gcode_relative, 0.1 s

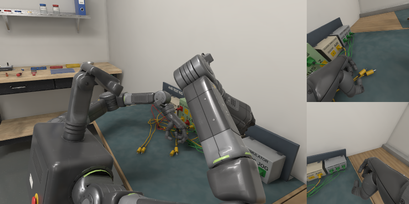R 442 -314 271, 39 27 -88, 57 -82 0, 13, tips 17 27 106, 18 67 108, 6 44 75, -10 40 67, -21 39 60. L 523 -17 37, -33 -17 -93, -46 89 0, 14, tips 17 -27 107, 18 -67 108, 6 -44 74, -10 -40 66, -22 -39 59. Base. Camera -39 -573 531, 57 74 -35, 79 -61 2

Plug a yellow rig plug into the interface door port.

T1 G91 G1 X0.0 Y0.0 Z0.0 A0.0 B0.0 C0.0 S13.6
T2 G91 G1 X-9.7 Y-5.4 Z-7.2 A-0.5 B0.0 C-0.4 S13.7
